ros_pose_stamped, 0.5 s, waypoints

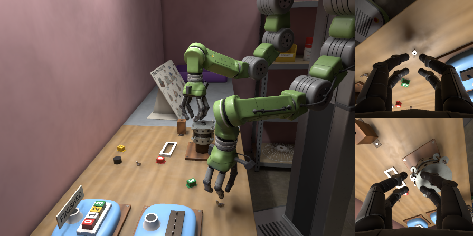R 474 -92 150, 7 9 -99, -63 77 3, 26, tips 18 -21 146, 18 22 146, -18 21 147, -18 -21 146. L 508 281 63, 6 -8 -99, 80 60 0, 20, tips 18 18 147, 18 -18 147, -18 -18 146, -18 18 146. Base. Camera 768 906 563, -20 -91 -37, -97 23 -4
right_pose: {position: {x: 0.4743, y: -0.0915, z: 0.1496}, orientation: {x: -0.335, y: 0.941, z: 0.030, w: 0.046}}
right_gripper: {position: 0.0264}
right_thumb: {thumb_x: 0.0184, thumb_y: -0.0208, thumb_z: 0.1464}
right_index: {index_x: 0.0184, index_y: 0.0216, index_z: 0.1463}
right_middle: {middle_x: -0.0184, middle_y: 0.0207, middle_z: 0.1467}
right_ring: {ring_x: -0.0184, ring_y: -0.0207, ring_z: 0.1463}
left_pose: {position: {x: 0.5079, y: 0.2813, z: 0.0627}, orientation: {x: 0.445, y: 0.894, z: -0.022, w: 0.046}}
left_gripper: {position: 0.0196}
left_thumb: {thumb_x: 0.0185, thumb_y: 0.0179, thumb_z: 0.1466}
left_index: {index_x: 0.0184, index_y: -0.0176, index_z: 0.1465}
left_middle: {middle_x: -0.0184, middle_y: -0.0182, middle_z: 0.1464}
left_ring: {ring_x: -0.0184, ring_y: 0.0183, ring_z: 0.1461}
base: {forward: 0.0000, left: 0.0000, turn_left: 0.000}

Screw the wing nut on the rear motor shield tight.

right_pose: {position: {x: 0.4685, y: -0.0892, z: 0.1499}, orientation: {x: -0.809, y: 0.586, z: 0.046, w: 0.024}}
right_gripper: {position: 0.0267}
right_thumb: {thumb_x: 0.0184, thumb_y: -0.0209, thumb_z: 0.1463}
right_index: {index_x: 0.0184, index_y: 0.0214, index_z: 0.1464}
right_middle: {middle_x: -0.0184, middle_y: 0.0202, middle_z: 0.1459}
right_ring: {ring_x: -0.0184, ring_y: -0.0203, ring_z: 0.1459}
left_pose: {position: {x: 0.5080, y: 0.2815, z: 0.0626}, orientation: {x: 0.445, y: 0.894, z: -0.022, w: 0.046}}
left_gripper: {position: 0.0202}
left_index: {index_x: 0.0184, index_y: -0.0179, index_z: 0.1466}
left_ring: {ring_x: -0.0184, ring_y: 0.0180, ring_z: 0.1458}
base: {forward: 0.0000, left: 0.0001, turn_left: 0.000}
